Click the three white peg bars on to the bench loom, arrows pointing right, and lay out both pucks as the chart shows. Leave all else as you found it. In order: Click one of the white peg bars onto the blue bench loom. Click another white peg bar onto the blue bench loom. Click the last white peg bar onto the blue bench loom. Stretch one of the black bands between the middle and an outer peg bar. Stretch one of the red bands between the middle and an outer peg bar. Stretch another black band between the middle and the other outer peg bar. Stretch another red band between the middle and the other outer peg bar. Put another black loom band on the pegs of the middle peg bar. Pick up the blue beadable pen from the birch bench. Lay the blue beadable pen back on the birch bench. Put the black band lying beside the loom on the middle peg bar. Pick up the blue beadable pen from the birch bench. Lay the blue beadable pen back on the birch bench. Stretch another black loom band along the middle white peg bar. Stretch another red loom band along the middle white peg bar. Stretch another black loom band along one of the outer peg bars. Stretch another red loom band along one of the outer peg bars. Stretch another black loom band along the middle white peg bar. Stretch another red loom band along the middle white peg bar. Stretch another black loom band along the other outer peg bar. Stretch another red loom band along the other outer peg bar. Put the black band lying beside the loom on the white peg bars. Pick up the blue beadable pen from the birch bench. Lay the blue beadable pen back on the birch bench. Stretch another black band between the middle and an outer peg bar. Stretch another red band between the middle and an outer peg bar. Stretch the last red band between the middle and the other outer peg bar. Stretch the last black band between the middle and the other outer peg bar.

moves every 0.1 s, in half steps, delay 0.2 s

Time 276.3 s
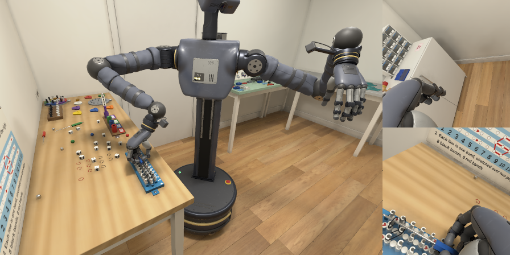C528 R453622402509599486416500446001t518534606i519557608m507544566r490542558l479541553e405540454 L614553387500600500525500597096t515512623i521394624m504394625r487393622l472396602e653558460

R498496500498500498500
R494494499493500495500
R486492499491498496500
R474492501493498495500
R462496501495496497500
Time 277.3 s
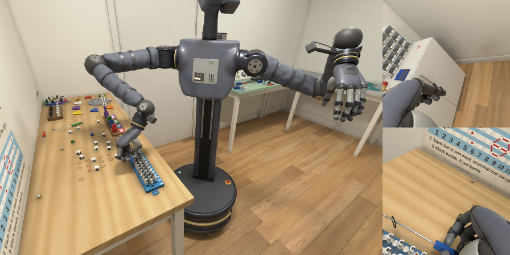C528 R441621401514597481418500442001t518534606i519557608m507544566r490542558l479541553e395538468 L614553387500600500525500597096t515512623i521394624m504394625r487393622l472396602e653558460

R451518501503492504500
R451524501505494503500
R455524498507494505500
R461520497509492506500
R475508496512494512500
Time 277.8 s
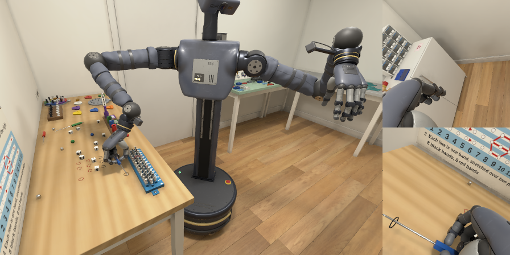C528 R427625402513598484422500437001t518534606i519557608m507544566r490542558l479541553e392538475 L614553387500600500525500597096t515512623i521394624m504394625r487393622l472396602e653558459

R487498494517496517500e509502480
R494492491522496518500e516496465
R498490490524496520500e522492455
R503486485524496522500e525484449
R505484485522498522500
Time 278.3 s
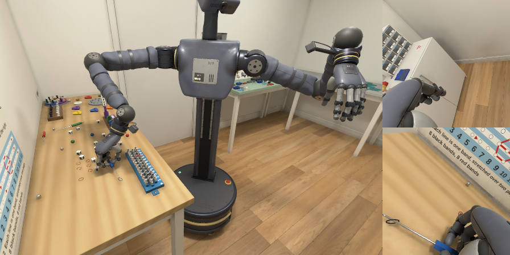C528 R422626401500600500426500433001t518534606i519557608m507544566r490542558l479541553e395537469 L613553387500600500525500597096t515512623i521394624m504394625r487393622l472396602e653558460

R507482484522500522500
R511478484524500520500
R509480484524500520500
R509480484524500522500
R509480484524500522500
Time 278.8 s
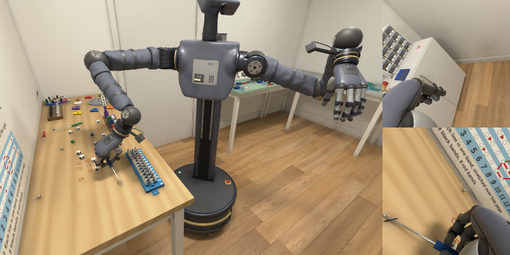C528 R423621398481596521427500432001t518534606i519557608m507544566r490542558l479541553e404534455 L614553387500600500525500597096t515512623i521394624m504394625r487393622l472396602e653558459

R511482484522500522500
R512482486522500522500
R512482486524500522500
R514482485524500520500e557496455
R514484487522500520500
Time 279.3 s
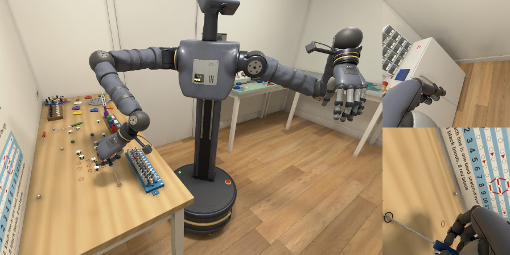C528 R425616394463583540427500432001t518534606i519557608m507544566r490542558l479541553e417533442 L614553387500600500525500597096t515512623i521394624m504394625r487393622l472396602e653558459

R511484492517500517500
R506486497512500512500
R498484500507500507500
R495486505
R493490507
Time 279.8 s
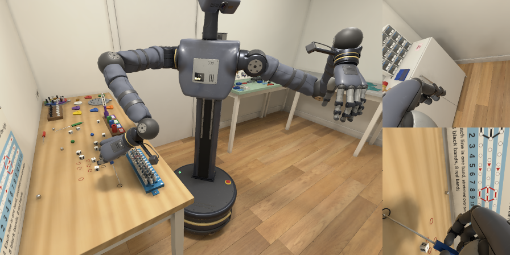C528 R427611392451569553426500432001t518534606i519557608m507544566r490542558l479541553e426532436 L614553387500600500525500597096t515512623i521394624m504394625r487393622l472396602e653558460

R497494505
R498498502
hold
hold
hold
R498500498496504499500
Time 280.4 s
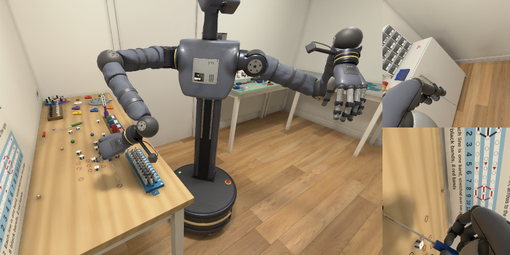C528 R426609393451569554426500432001t518534606i519557608m507544566r490542558l479541553e425531437 L614553387500600500525500597096t515512623i521394624m504394625r487393622l472396602e653558460

R497502496491508496500
R495506493485514495500
R492508491480520491500
R492508491478524490500
R492508491476526490500
R492508489474526491500
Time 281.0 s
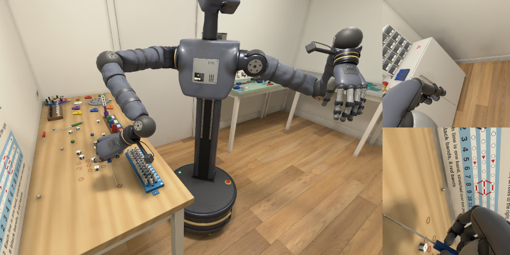C528 R425611392461577550419497442001t518534606i519557608m507544566r490542558l479541553e422533438 L614553387500600500525500597096t515512623i521394624m504394625r487393622l472396602e653558460

R492508489474526491500
R492510491475526488500
R492510491475526488500e487502508
R492510491474526491500
R492508491474526491500
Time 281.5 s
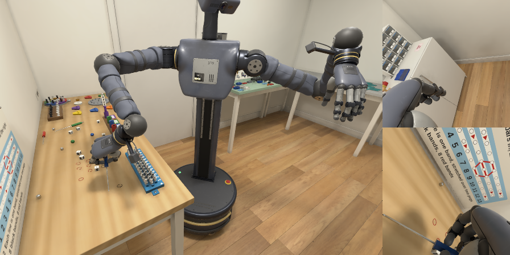C528 R424614388480590538407495464001t518534606i519557608m507544566r490542558l479541553e418535441 L614553387500600500525500597096t515512623i521394624m504394625r487393622l472396602e653558460

R492510491476526490500
R492512491476528490500
R492512491478528492500
R492512491479528496500
R494514491484530501500
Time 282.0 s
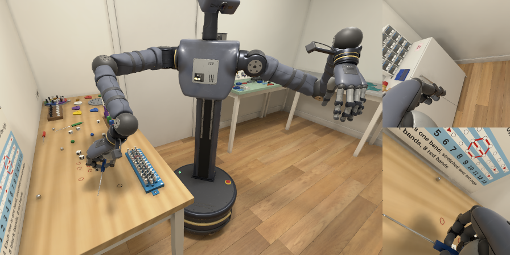C528 R423617385496598519401498490001t518534606i519557608m507544566r490542558l479541553e415538444 L614553387500600500525500597096t515512623i521394624m504394625r487393622l472396602e653558459

R492516489487534504500
R492516487489534506500
R492516489489534508500
R494516489489534508500
R492518489489536508500e531520480
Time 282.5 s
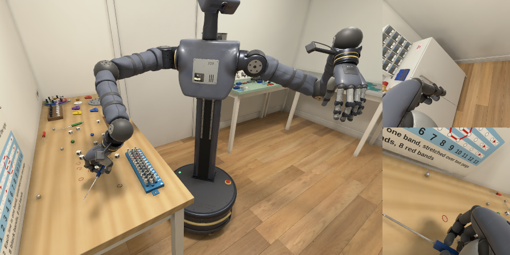C528 R421621382497600506402496520001t518534606i519557608m507544566r490542558l479541553e419543442 L614553387500600500525500597096t515512623i521394624m504394625r487393622l472396602e653558459

R492516487489536508500e532516484
R494516487489534508500e534520484
R494516489489534508500e534522486
R492518489489536508500e538524485
R492516487487534508500
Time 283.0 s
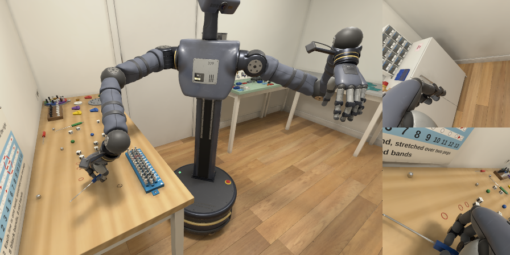C528 R419625378491600498414493550001t518534606i519557608m507544566r490542558l479541553e427549437 L614553387500600500525500597096t515512623i521394624m504394625r487393622l472396602e653558460

R494518489489532506500
R494518491491526506500t499502499i501496498
R495520495495520505500t499503499i501495497
R497520496496510503500m500500499r500501499
R500518498t500502499i501496498
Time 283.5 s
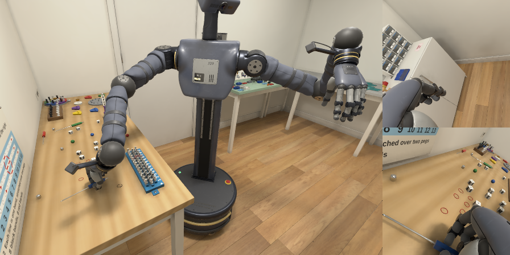C528 R416630375483598493432494573001t518534606i519557608m507544566r490542558l479541553e438556433 L614553387500600500525500597096t515512623i521394624m504394625r487393622l472396602e653558459

R500512500i500497498
R500506500500500500500m500500501r500500501
R500504500l500500501
hold
hold
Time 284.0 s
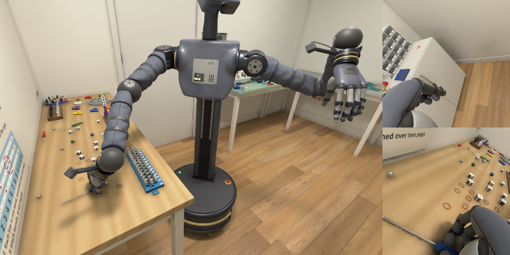C528 R416633375482598493435494575001t517534606i518557608m507544566r490542558l479541553e441558433 L614553387500600500525500597096t515512623i521394624m504394625r487393622l472396602e653558459

Ri501496498
Ri501497499
Rt500501500i500499500
Rt500499500i500501500
Rt500497500i499502500
Rt500496500i499504500
Rt500495501i499505500
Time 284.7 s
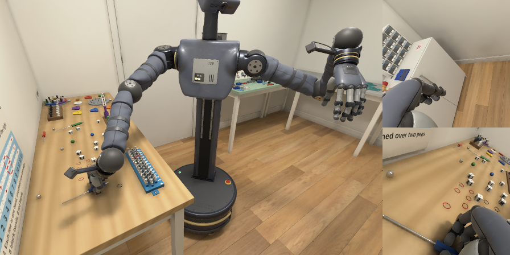C528 R416634375482598493434494575002t518534606i519558608m507544566r490542559l478541554e441558433 L614553387500600500525500597096t515512623i521394624m504394625r487393622l472396602e653558459

Rt500496501i499507500m500499504r500500502l500499502
Rt500498500m500499505l501498503
Rt500499500m500500506
Rr500500502l501499503
Rm500500503l500500502
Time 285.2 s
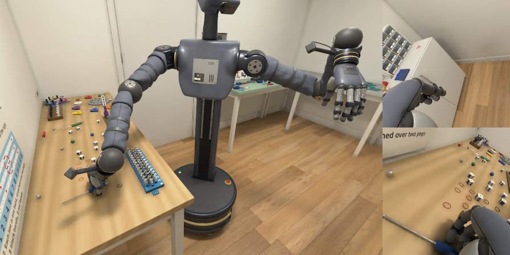C528 R416634375482598493434494575011t517528606i517566608m507543570r490542561l479539556e441558433 L614553387500600500525500597096t515512623i521394624m504394625r487393622l472396602e653558459

Rr500500502
Rr500500502l500500501
Rl500500501
Rr500499501
R500498500r500499501
R500496500
R500488500r500499501
R500482500
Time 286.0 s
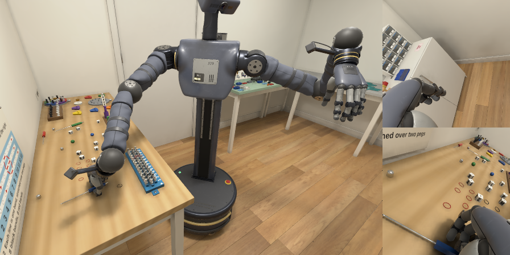C528 R416634375482598493434494575012t518528606i517566608m507543574r490541565l478539559e441558433 L614553387500600500525500597096t515512623i521394624m504394625r487393622l472396602e653558459

R498480500
R500482500
hold
R500496500
hold
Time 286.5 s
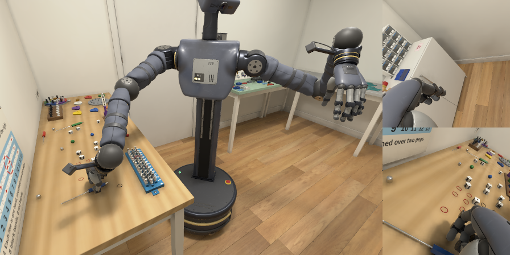C528 R416629375482598492434494575012t518528606i517566608m507543574r490540566l478539559e438555433 L614553387500600500525500597096t515512623i521394624m504394625r487393622l472396602e653558459

hold
R501498504500494500500t500505500i501495500
R501494506502488498500
R502488510504478497500i501495500
R504484513506470497500t500502500i500495500
R505482517506466497500e449466520
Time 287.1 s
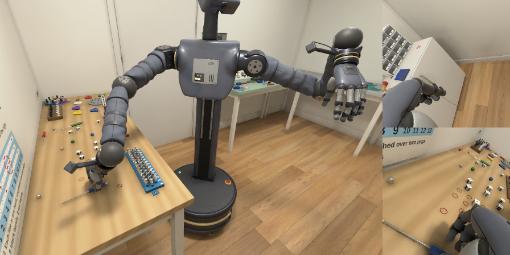C528 R416628376484598492430494571006t518532606i518562608m507543574r490540566l478539559e433553435 L614553387500600500525500597096t515512623i521394624m504394625r487393622l472396602e653558460

R508482519506464497500t500502500
R506482519506462497500t500502500
R504484520506462497500t500499499i500499499
R500488522506464497500t501501498i501496498m500500499r500500499l501501499
R498494525504464499500t500499500i500499500m499500500r500500501l501500500
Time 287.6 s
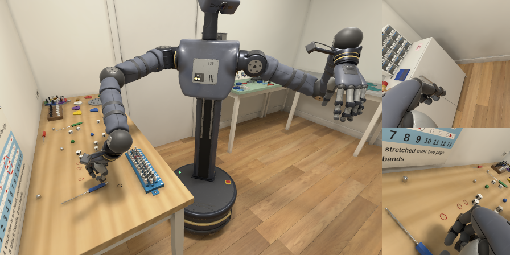C528 R418624380488599493411493544001t517535606i518558608m507543574r490540566l478539559e419545441 L614553387500600500525500597096t515512623i521394624m504394625r487393622l472396602e653558459

R497498529502462502500t500502499i500498499m500500499r500500499
R495500529502462502500t500502501i500502501m500500501r500500501l500500501e463478531
R496502531502462500500
R495500529502462500500t500501501
R496502531504462501500
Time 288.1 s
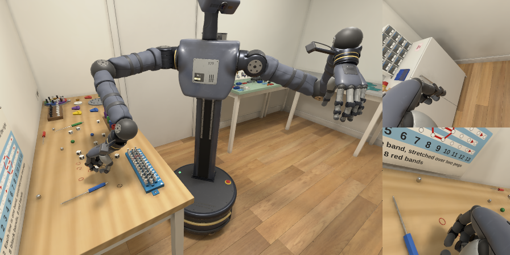C528 R418623387491599492401492514000t518536605i519556607m506543573r490540565l479539559e411541448 L614553387500600500525500597096t515512623i521394624m504394625r487393622l472396602e653558460

R495502529502462502500
R495500529502462502500
R496500531502462502500e469482540 Le500500498
R496502531502462500500
R495502529502464500500e469496550
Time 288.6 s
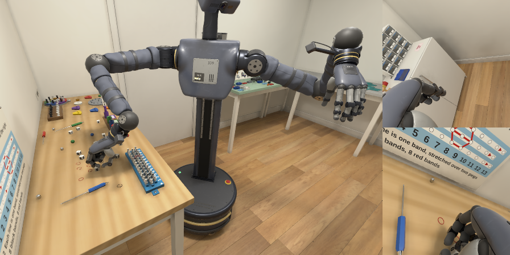C528 R417623395493599492404491475000t518536606i519558608m506543574r490540566l479539560e400536460 L614553387500600500525500597096t515512623i521394624m504394625r487393622l472396602e653558460

R495500529502464502500e466506559
R495500529502462502500e469510563
R495502529502462500500e469508567
R494502532502462500500e475508566
R494502532502462502500
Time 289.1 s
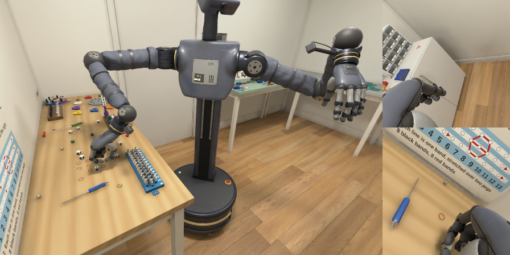C528 R415623403495600492418491444000t518536606i519558608m506543574r490540566l479539560e392537475 L614553387500600500525500597096t515512623i521394624m504394625r487393622l472396602e653558459

R495500529502462502500e481502564
R495502529502462502500e484510568
R495500529502462500500e486506570
R496502531502462500500e489496563
R496502531502462500500
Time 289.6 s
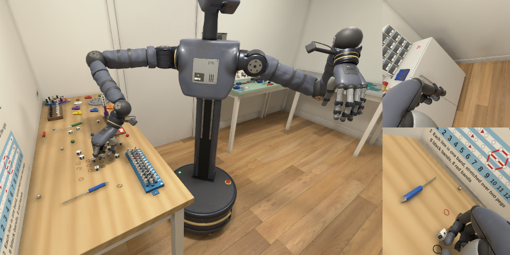C528 R414624411496600493443492418000t518536606i519558608m506543574r490540566l479539560e386538493 L614553387500600500525500597096t515512623i521394624m504394625r487393622l472396602e653558459

R498508531502462500500
R497514529502462500500
R497520529500464500500
R499522527500468500500
R500518522500476500500
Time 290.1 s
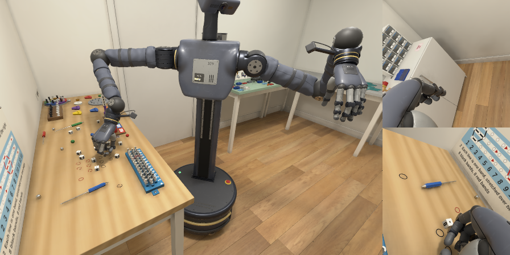C528 R413626419498600494475493404000t518536606i519558608m506543574r490540566l479539560e385537507 L614553387500600500525500597096t515512623i521394624m504394625r487393622l472396602e653558459

R500512512500484500500
R499506506500492500500
hold
hold
hold
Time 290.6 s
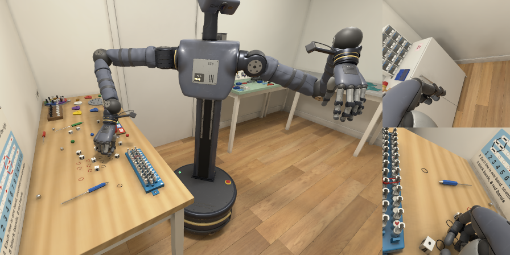C528 R413629423499600493491493401000t518536606i519558608m506543574r490540566l479539560e385538510 L614553387500600500525500597096t515512623i521394624m504394625r487393622l472396602e653558459

R500506498e502508500
R502510498
R500516498
R499516496500498500500
R500518498
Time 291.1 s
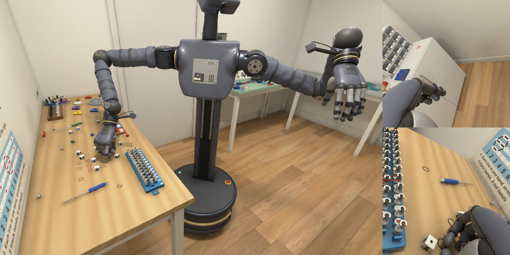C528 R413631423499600493491493401000t518536606i519558608m506543574r490540566l479539560e385539510 L614553387500600500525500597096t515512623i521394624m504394625r487393622l472396602e653558459

R500514500
R500510500
R500506500
hold
hold
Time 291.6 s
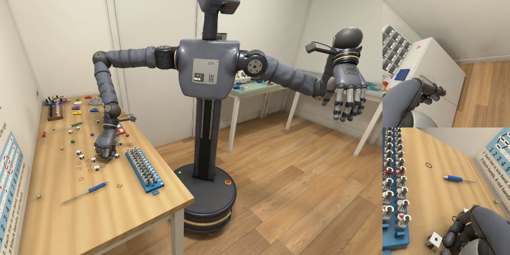C528 R413634423500600493492493401000t518537606i519558608m506543574r490540566l479539560e385540508 L614553387500600500525500597096t515512623i521394624m504394625r487393622l472396602e653558459

Rt500499501i499500500
Rt500502501i500496500
R498500500t500503500i500495500
Rt500504500
Rt500503500i501496500
R500502500t500503500
Rt500503500i501496499
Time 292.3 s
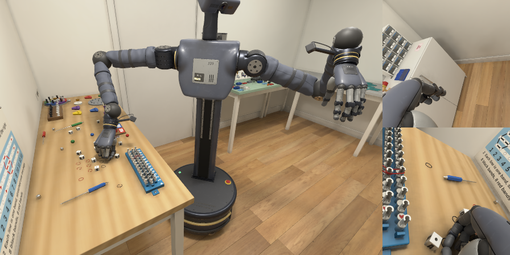C528 R413634423500600493492493401000t518540606i519553608m506543574r490540566l479539560e385540508 L614553387500600500525500597096t515512623i521394624m504394625r487393622l472396602e653558459

Rt500504500i500495499
Rt500504500
Rt500500499i500499499
Rt501503497i501496497m500500498r500500499l500500499
Rt501505497i501495497m500500497r500500497l500500497
Rm500500497l501500497
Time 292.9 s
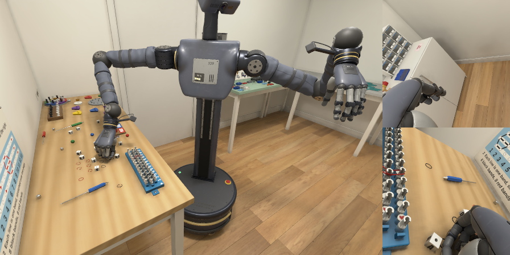C528 R413634423500600493492493401000t517541607i519551608m506543574r490540566l479539560e385540508 L614553387500600500525500597096t515512623i521394624m504394625r487393622l472396602e653558459

Rm500500497r500500497
Rm500500497r500500497l501501498
Rm500500497l500500498
Rm500500497r500500497l500500498
R498498500t501504498m500500497l500500498
R498494500i501496498r500501498
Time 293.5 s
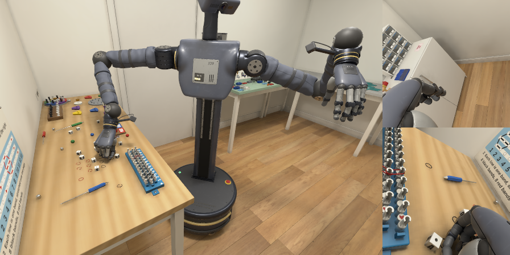C528 R413634423500600493492493401000t517541606i519551608m507543569r490540561l479539555e385540508 L614553387500600500525500597096t515512623i521394624m504394625r487393622l472396602e653558459

R502488500m500501499l500501499
R506480497
R509468492
R514460489m500500501l500500501
R521460484
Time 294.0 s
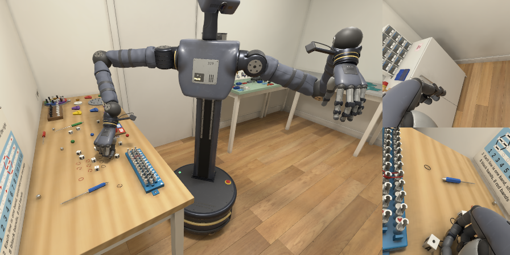C528 R414631422499600493491493401000t517541607i520551608m507544566r490541559l479540553e385539509 L614553387500600500525500597096t515512623i521394624m504394625r487393622l472396602e653558459

R529462478r499501501
R537466471
R543472466i500497498
R539478468
R528484477
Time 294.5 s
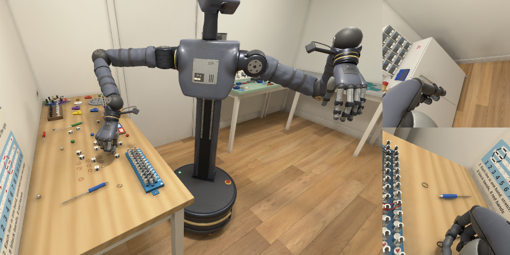C528 R421621417499600493491493401000t517541607i520551608m507544567r490542560l478540554e385537504 L614553387500600500525500597096t515512623i521394624m504394625r487393622l472396602e653558459

R514492489e501494482
Re501494492
R500500500
hold
R502500498
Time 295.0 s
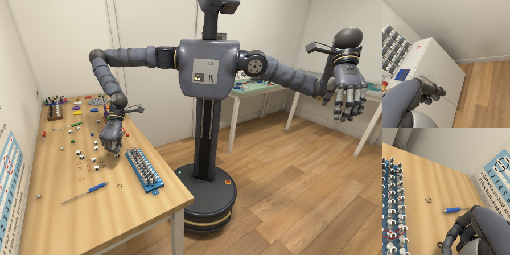C528 R426618413499600493492493401000t517541607i519551608m507544567r490542560l478540554e386537499 L614553387500600500525500597096t515512623i521394624m504394625r487393622l472396602e653558459

R514498487502494500500
R530498476504486501500
R549498458507476503500
R564498448509468502500
R571496442511466502500e527476404 Le500500502
